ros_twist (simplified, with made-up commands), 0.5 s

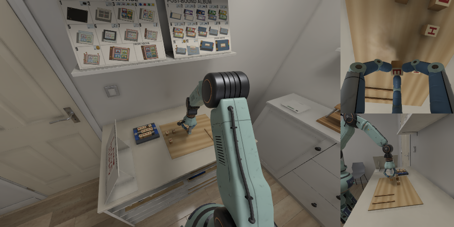R 510 -163 74, 1 0 -100, 92 -40 1, 25, tips 0 -21 132, 17 10 132, -18 10 133. Base. Camera 47 177 722, 70 -29 -65, -39 -92 0

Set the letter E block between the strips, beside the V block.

twist: {linear: {x: 0.092, y: 0.209, z: 0.034}, angular: {x: -0.05, y: -0.07, z: 1.91}}
gripper: {position: 0.010}
thumb: {thumb_x: 0.000, thumb_y: 0.000, thumb_z: 0.000}
index: {index_x: 0.000, index_y: 0.000, index_z: 0.000}
middle: {middle_x: 0.000, middle_y: 0.000, middle_z: 0.000}
cmd_vel: {linear: {x: 0.000, y: 0.000}, angular: {z: 0.000}}
